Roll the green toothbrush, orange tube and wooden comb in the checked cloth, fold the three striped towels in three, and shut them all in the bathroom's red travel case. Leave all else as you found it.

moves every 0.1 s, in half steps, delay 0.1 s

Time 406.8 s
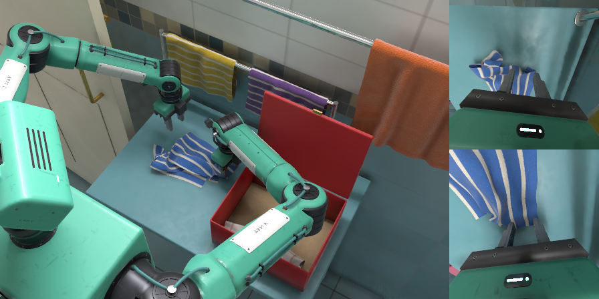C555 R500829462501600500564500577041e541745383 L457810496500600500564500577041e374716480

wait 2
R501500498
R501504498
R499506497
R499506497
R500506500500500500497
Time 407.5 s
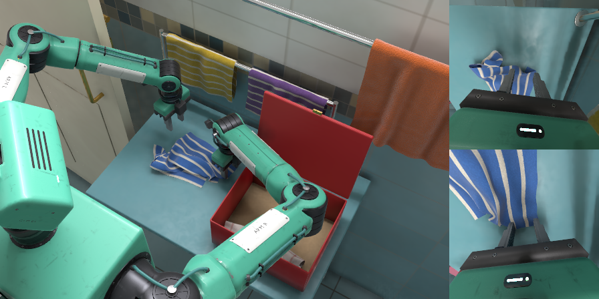C555 R500830462501600500564500577041e540745383 L457810496500600500564500577041e374716480

R501506498500500500509
hold
R499506497500500500494
hold
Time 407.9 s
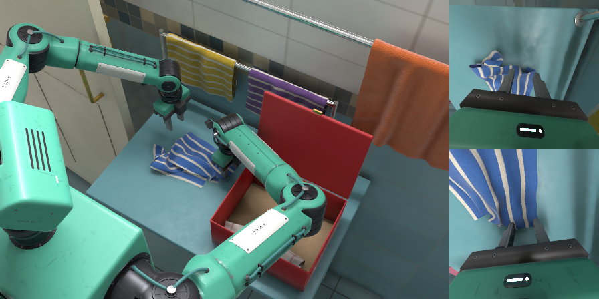C555 R500830462500600500564500577040e540746383 L457810496500600500564500577041e374716480

R498506495501500498494
hold
R497506492500500500495
hold
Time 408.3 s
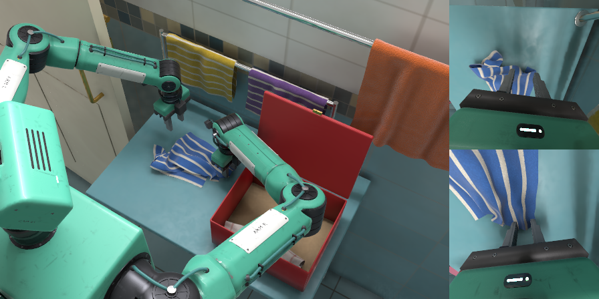C555 R500830462500600500564500577029e540746383 L457810496500600500564500577041e374716480

R497504492501502498495
hold
R498506495500500500495
R496506494
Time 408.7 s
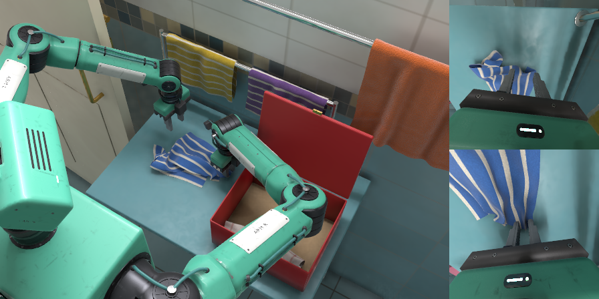C555 R500830461500600500564500577019e541746383 L457810496500600500564500577041e374716480

R497506492500500500493
R495506491500500500493
R497504492500500500495
R497504492
